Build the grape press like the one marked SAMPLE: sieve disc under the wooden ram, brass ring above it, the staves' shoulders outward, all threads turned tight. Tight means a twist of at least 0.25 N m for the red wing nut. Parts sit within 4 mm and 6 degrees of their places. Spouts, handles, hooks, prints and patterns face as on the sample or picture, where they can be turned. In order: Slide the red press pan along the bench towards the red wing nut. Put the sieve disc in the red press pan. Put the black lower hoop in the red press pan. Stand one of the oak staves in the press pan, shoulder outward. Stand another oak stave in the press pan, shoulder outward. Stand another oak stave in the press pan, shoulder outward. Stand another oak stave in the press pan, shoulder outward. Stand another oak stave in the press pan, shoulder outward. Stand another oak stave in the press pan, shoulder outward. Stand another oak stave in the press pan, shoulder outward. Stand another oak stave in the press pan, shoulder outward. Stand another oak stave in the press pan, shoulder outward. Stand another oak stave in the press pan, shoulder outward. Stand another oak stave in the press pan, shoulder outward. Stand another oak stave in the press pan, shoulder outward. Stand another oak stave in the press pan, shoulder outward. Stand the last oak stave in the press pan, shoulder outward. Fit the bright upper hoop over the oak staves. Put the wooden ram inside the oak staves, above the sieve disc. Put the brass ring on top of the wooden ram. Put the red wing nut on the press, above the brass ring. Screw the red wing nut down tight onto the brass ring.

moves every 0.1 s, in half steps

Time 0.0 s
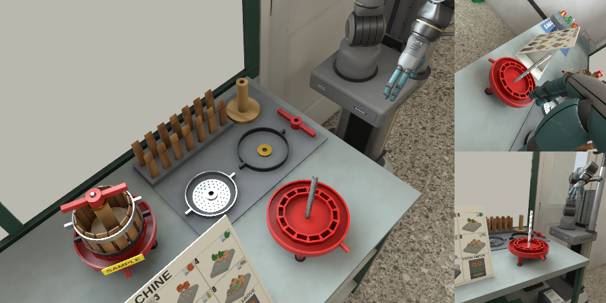C553 R591681427500600500428500431081t513490603i520589604m505590605e595643524

R497500500
hold
Ri501500500
Rm501500500
Ri502500500m502500500
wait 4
R497498500i500499500
R497496500t500506501i500491501m500494500
R497494500t500511501i500486501m500488500
Rt500512501i500486501m500488500
Rt500512500i500488500m500488500
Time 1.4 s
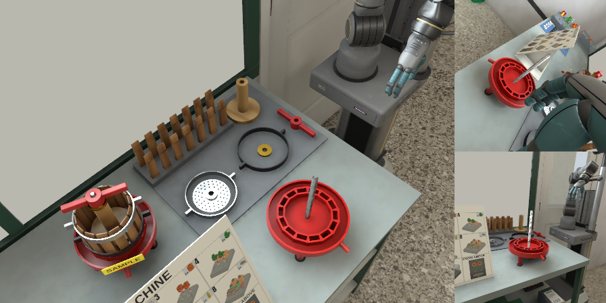C553 R591680427500600500428500431062t513501605i520574606m505578605e595643524

R499498501t500511500i500489500m500488500
Rt500512500i500490500m500488500
Rt500512500i500495500m500488500
Rt500510500i500494500m500495500
Rt500503500m500495500
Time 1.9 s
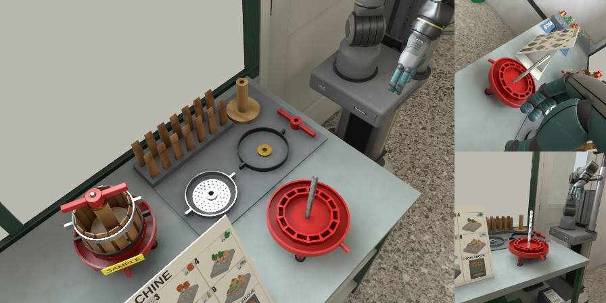C553 R591680427500600500428500431032t513517605i520562606m505563605e595643524

R494500500t500503500
Rt500505499i500497499m500496499
Rt500501500i500499500m500499500
R497498500
Rt500499500i500501500
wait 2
R497502500
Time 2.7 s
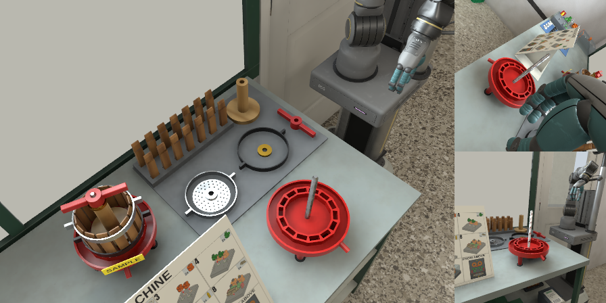C553 R591680427500600500428500431028t513519604i520559605m505560605e595643524

R499506493499496499500
R502518482499492496500
R507532466497486491500
R511548454495480489500
R514562440492474486500
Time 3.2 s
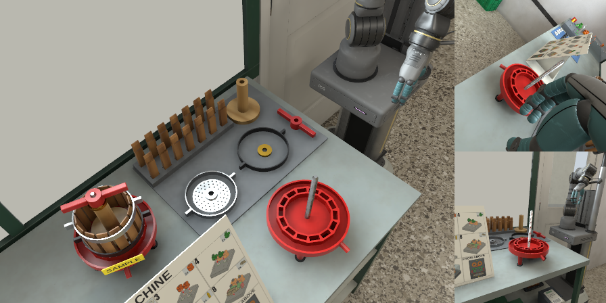C553 R593686421505600498434502425028t513519604i520559605m505560605e594642522

R518574431486470483500
R519584424484470480500
R519590421478470480500
R514594421472472479500
R505594424467474482500
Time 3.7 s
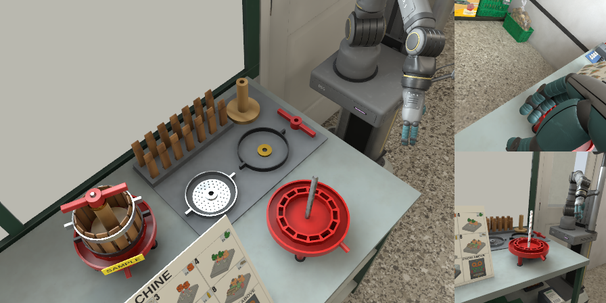C553 R598705404520597488453499412028t513519604i520560605m505560605e594642512

R494592429461480485500
R481588436456488489500
R463584447453496497500
R443576460450504506500
R424566475450512514500e510518438
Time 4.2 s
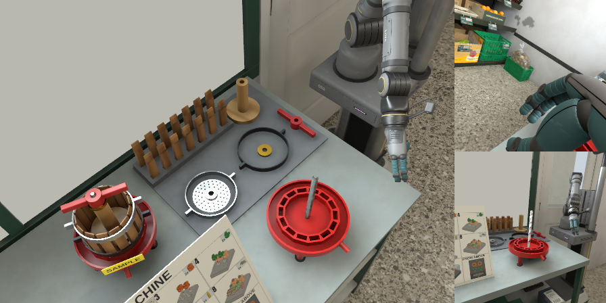C553 R592723391525588459458472414028t513519604i520560605m505560605e594645499

R407554492451518524500
R396544510454524533500
R395530525458526540500
R397518540462528544500e513524449
R402506548468526547500e514524454
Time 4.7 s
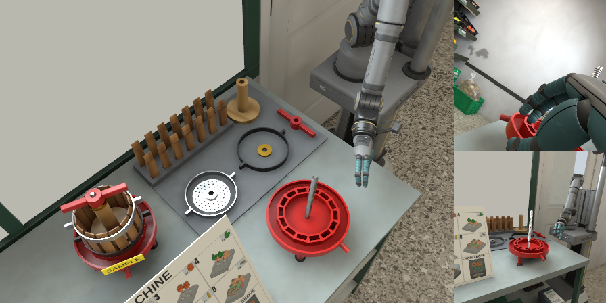C553 R570730393495572431457436436028t513519604i520560605m505560605e595649487

R415496553472526549500e515524458
R426490553475524546500e511522465
R441486551480520540500e509520472
R452486545486516535500
R466486534489512527500
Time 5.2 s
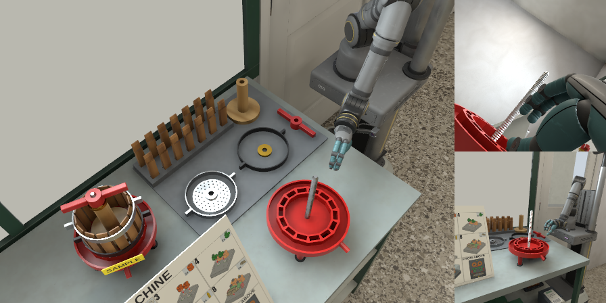C553 R555727404464554424472416453028t513519604i520560605m505560605e597654480

R478490523492508518500
hold
hold
hold
hold
R495514491500502500500
